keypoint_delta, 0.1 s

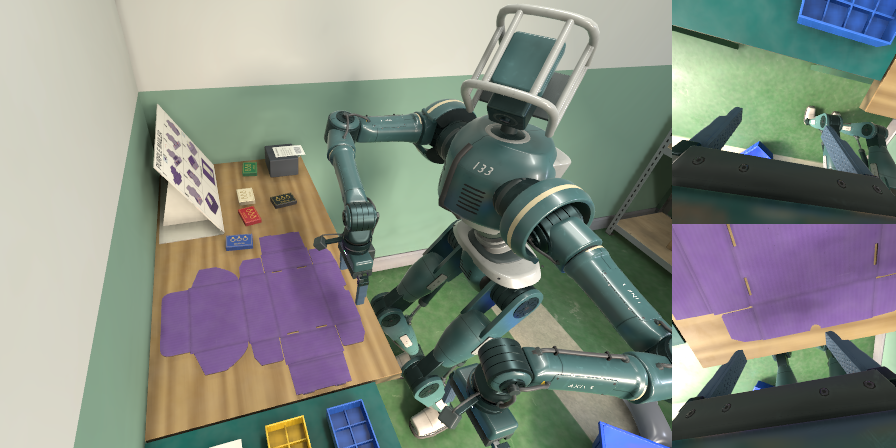R 83 736 677, 0 100 0, -30 0 95, 110. L 275 714 315, 0 100 0, -30 0 95, 110. Base. Camera 832, 4 63 77, 100 -6 0

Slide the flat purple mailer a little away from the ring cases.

R500500500 L500500500500500500500501500 B500500500
